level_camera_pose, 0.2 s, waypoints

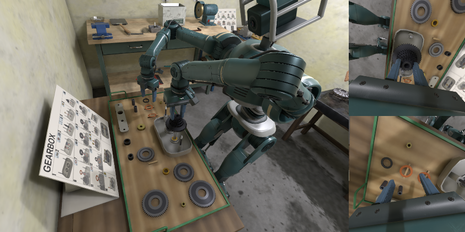R -105 580 775, 0 100 -1, 83 0 -55, 66. L 43 485 531, 0 100 0, -93 0 -36, 33. Base. Camera 676, 4 68 73, 100 -7 0
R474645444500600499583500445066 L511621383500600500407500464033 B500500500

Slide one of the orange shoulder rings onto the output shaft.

R473651444500600500583500444066 L511621383500600500407500464000
